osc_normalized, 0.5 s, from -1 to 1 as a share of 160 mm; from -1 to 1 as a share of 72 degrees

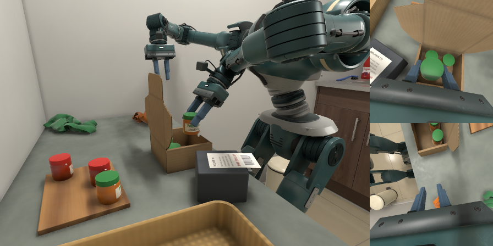R 395 -232 237, 0 26 -97, 100 -1 -1, 28. L 400 37 134, 66 0 -75, -1 -100 -1, 49. Base. Camera 663 604 313, -38 -88 -29, -92 40 -1

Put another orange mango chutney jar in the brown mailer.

[0.000, 0.000, 0.000, 0.000, 0.000, 0.000, 0.49, 0.006, -0.016, -0.032, 0.000, 0.000, 0.000, 0.30, 0.000, 0.000, 0.000]
